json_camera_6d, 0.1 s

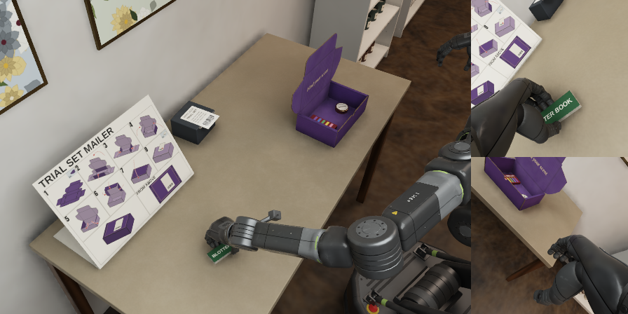R 779 -329 1577, 0 68 73, -94 -25 24, 72, tips 15 3 124, 21 91 125, 4 90 125, -13 91 121, -27 93 108. L -20 247 1245, 0 69 72, 57 59 -57, 30, tips 16 -23 124, 20 -68 125, 4 -68 125, -12 -67 122, -27 -64 109. Base. Camera 1089, 0 -69 -73
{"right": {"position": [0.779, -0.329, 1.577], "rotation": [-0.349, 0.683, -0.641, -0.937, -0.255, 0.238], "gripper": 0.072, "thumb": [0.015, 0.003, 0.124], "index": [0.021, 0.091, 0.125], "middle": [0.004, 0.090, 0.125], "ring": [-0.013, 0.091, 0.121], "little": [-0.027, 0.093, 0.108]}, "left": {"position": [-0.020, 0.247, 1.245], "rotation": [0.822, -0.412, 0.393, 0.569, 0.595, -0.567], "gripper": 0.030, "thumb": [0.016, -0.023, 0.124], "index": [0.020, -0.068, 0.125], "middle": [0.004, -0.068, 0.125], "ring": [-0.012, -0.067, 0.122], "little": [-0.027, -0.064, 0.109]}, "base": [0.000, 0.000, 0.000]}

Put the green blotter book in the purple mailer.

{"right": {"position": [0.779, -0.329, 1.576], "rotation": [-0.349, 0.683, -0.641, -0.937, -0.254, 0.239], "gripper": 0.072, "thumb": [0.015, 0.004, 0.124], "index": [0.021, 0.090, 0.125], "middle": [0.004, 0.090, 0.125], "ring": [-0.012, 0.091, 0.121], "little": [-0.027, 0.093, 0.108]}, "left": {"position": [-0.020, 0.226, 1.224], "rotation": [0.822, -0.413, 0.393, 0.570, 0.595, -0.567], "gripper": 0.015, "thumb": [0.018, -0.053, 0.114], "index": [0.020, -0.051, 0.120], "middle": [0.005, -0.058, 0.122], "ring": [-0.012, -0.063, 0.121], "little": [-0.028, -0.064, 0.109]}, "base": [0.000, 0.000, 0.000]}
